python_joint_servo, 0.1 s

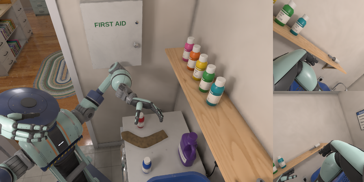R joints 143 40 -50 107 -84 90 -65, 275 -46 1645, 31 82 -48, 95 -21 25, 96, tips 15 -12 123, 21 106 124, 4 106 125, -13 107 122. L joints 5 113 33 126 66 -46 141, 506 295 1479, 71 -67 -21, -69 -72 -6, 96, tips 15 12 123, 21 -106 124, 4 -106 125, -13 -107 122. Torso joints 469. Camera 773 -145 2161, -44 57 -70, 80 61 0
right.servo_j([2.496, 0.704, -0.874, 1.871, -1.462, 1.575, -1.140])
right.gripper.move(0.096)
right.move_thumb(0.015, -0.012, 0.123)
right.move_index(0.021, 0.106, 0.124)
right.move_middle(0.004, 0.106, 0.125)
right.move_ring(-0.013, 0.107, 0.122)
left.servo_j([0.093, 1.964, 0.571, 2.196, 1.160, -0.799, 2.469])
left.gripper.move(0.096)
left.move_thumb(0.015, 0.012, 0.123)
left.move_index(0.021, -0.106, 0.124)
left.move_middle(0.004, -0.106, 0.125)
left.move_ring(-0.013, -0.107, 0.122)
torso.move(0.469)

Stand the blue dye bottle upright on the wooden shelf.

right.servo_j([2.496, 0.705, -0.873, 1.871, -1.461, 1.575, -1.140])
left.servo_j([0.018, 1.842, 0.519, 2.255, 0.931, -0.781, 2.546])
